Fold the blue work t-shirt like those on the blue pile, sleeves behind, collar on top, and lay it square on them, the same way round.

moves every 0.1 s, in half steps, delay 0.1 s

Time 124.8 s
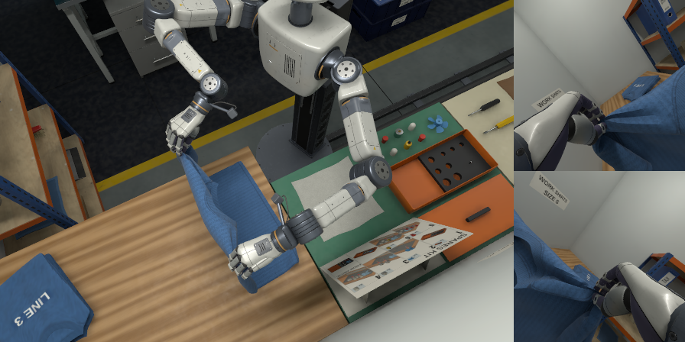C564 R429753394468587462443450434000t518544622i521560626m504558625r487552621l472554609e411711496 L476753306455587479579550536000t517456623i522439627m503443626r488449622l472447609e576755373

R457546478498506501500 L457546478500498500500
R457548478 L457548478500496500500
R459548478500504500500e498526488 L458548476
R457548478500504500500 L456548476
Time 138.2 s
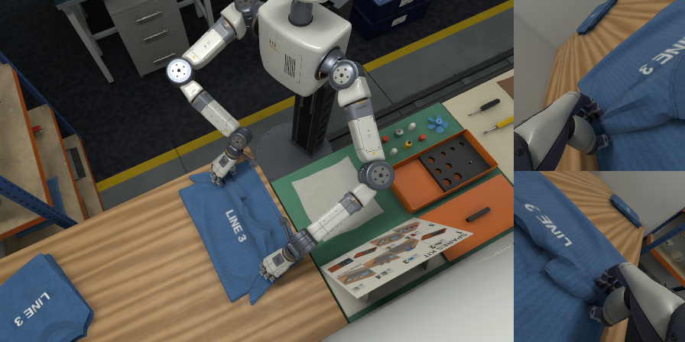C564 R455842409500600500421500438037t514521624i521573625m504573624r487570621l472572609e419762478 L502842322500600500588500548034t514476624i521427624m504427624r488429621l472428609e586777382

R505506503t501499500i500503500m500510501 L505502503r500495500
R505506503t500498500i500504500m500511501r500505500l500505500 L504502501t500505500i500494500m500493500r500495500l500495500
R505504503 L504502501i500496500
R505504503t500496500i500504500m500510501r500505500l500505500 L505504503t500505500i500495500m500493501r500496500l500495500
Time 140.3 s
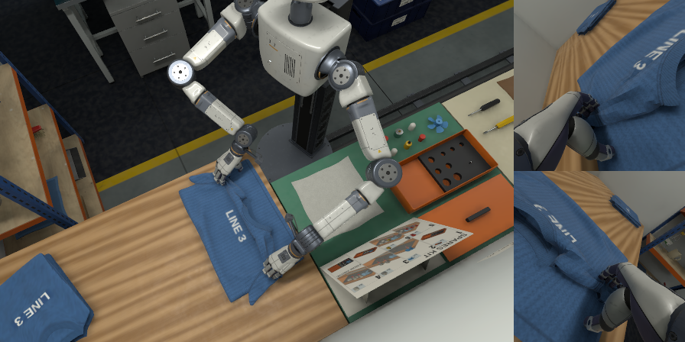C564 R459841412500600499421499438076t515503624i521593626m504595626r487591622l473591608e420762477 L506841324500600500588500547075t515497625i521408625m504407625r487409621l473409609e592774382

R501456502m500497499e493468498 L501454502i500501500
R503448501i500501500 L503446501m500501500
R503438501 L503438501
R504434501 L505434503
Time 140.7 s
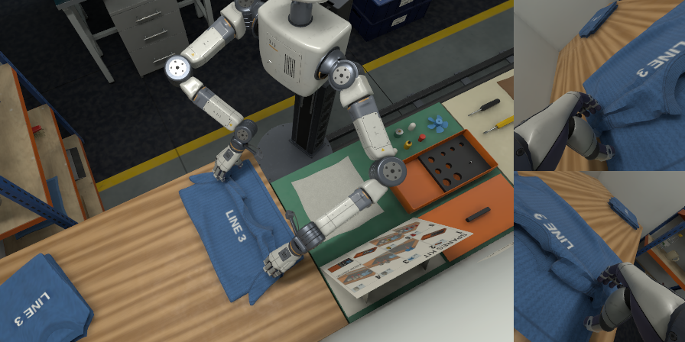C564 R460833412500600500421500438072t515503624i521589626m504591625r487591622l473591608e418756477 L507832325500600500588500548073t515497625i521410625m504409626r487409621l473409609e594771382

R503434503 L505434503
R505434503e496458499 L505434503
R505438503 L505438503
R504460501 L503460501
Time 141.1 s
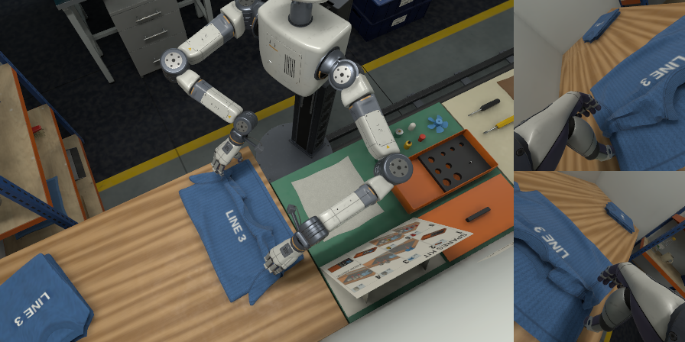C564 R461817412500600500421500438072t515503624i521590626m504591625r487591622l473591608e417747478 L508817325500600500588500548073t515497625i521410625m504409626r487409621l473409609e597765381

R503484501
hold
hold
L500500500
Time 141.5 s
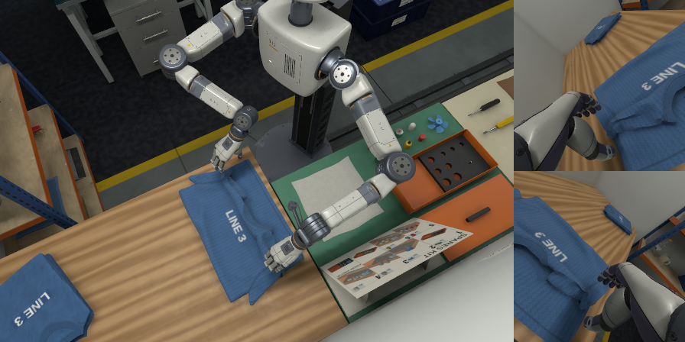C564 R461814413500600500421500438072t515503624i521590626m504591625r487591622l473591608e417746478 L508814325500600500588500548073t515497625i521410625m504409626r487409621l473409609e598764381

Li500499501m500501500
Lt500503500i498495501m500513497r500507500l499500500
Lt500509500i496490500m501535482r501531490l502518502
Lt500513499i495488498m502540463r502548467l506544490
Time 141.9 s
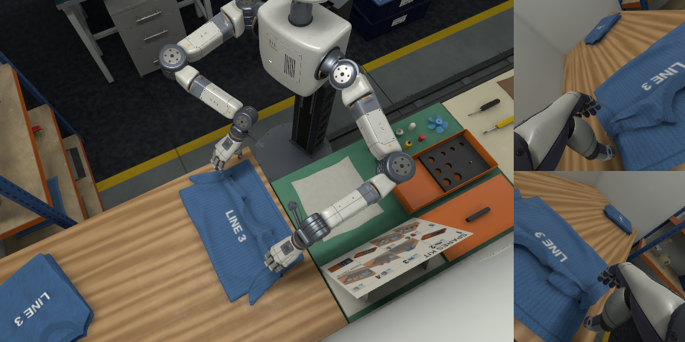C564 R461814413501600500421500438072t515503624i521590626m504591625r487591622l473591608e417746478 L508814325500600500588500548072t515499625i520406626m504419623r488415621l473411609e598764381

Lt501511498i497491498m502529455r502538451l507550464
Li498495499l502527453
Ll501506467
Ll499497487
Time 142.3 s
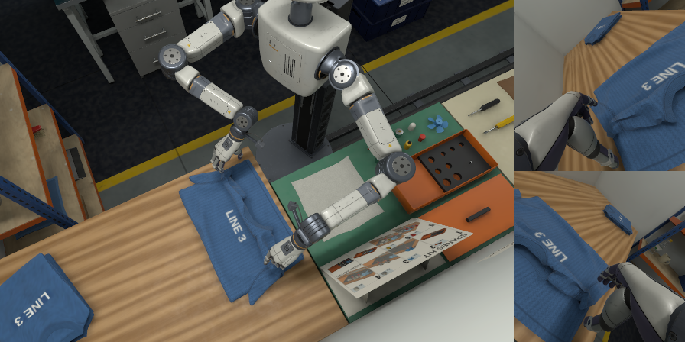C564 R461814413501600500421501438072t515503624i521590626m504591625r487591622l473591608e417746478 L508814325500600500588500548072t515512623i515394624m506456576r490460572l479463568e598764381

Lm500500499r500500498l500499495
Lr500500498
Rt500498500i499503500m500494499r500499500 Lr500500496l501500498
Rt501494500i498508500m500474490r500484497l500494502 Lr500500498
Rt501489499i496511499m501460473r501457479l503468499 Lr500500498
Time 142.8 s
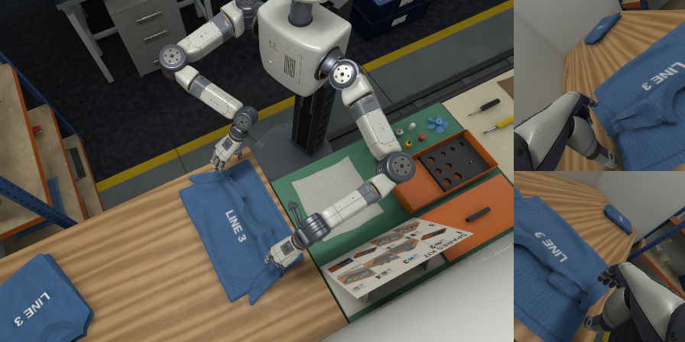C564 R461814413501600500421501438072t515502624i520592626m504586624r487590621l473591609e417746478 L508814325500600500588500548071t515512623i515396624m506456575r490460567l479461560e598764381

Rt500488499i495511498m502464458r502455459l507449478
Rt500491499m502481466r503472451l505460456
Rl503484458
Ri500501500m500498493l500500475
